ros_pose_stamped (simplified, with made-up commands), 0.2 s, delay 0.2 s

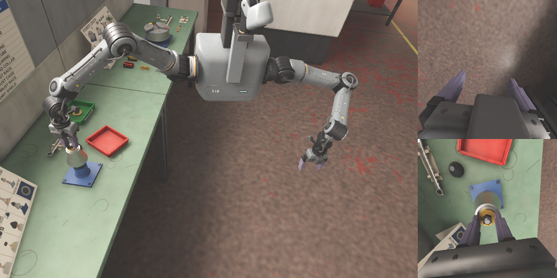R 294 -710 1115, 0 0 -100, 24 97 0, 33. L 298 444 917, 0 0 -100, 0 -100 0, 94. Base. Camera 1147 -259 2043, -68 12 -72, 9 99 8
right_pose: {position: {x: 0.2941, y: -0.7104, z: 1.1153}, orientation: {x: -0.119, y: -0.993, z: -0.001, w: 0.002}}
right_gripper: {position: 0.0333}
left_pose: {position: {x: 0.2975, y: 0.4440, z: 0.9172}, orientation: {x: -1.000, y: 0.000, z: 0.000, w: 0.000}}
left_gripper: {position: 0.0940}
base: {forward: 0.0000, left: 0.0000, turn_left: 0.000}

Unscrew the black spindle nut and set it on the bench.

right_pose: {position: {x: 0.2940, y: -0.7105, z: 1.1154}, orientation: {x: -0.122, y: -0.993, z: -0.001, w: 0.002}}
right_gripper: {position: 0.0003}
left_pose: {position: {x: 0.2976, y: 0.4439, z: 0.9172}, orientation: {x: -1.000, y: 0.000, z: 0.000, w: 0.000}}
base: {forward: 0.0000, left: -0.0001, turn_left: 0.000}
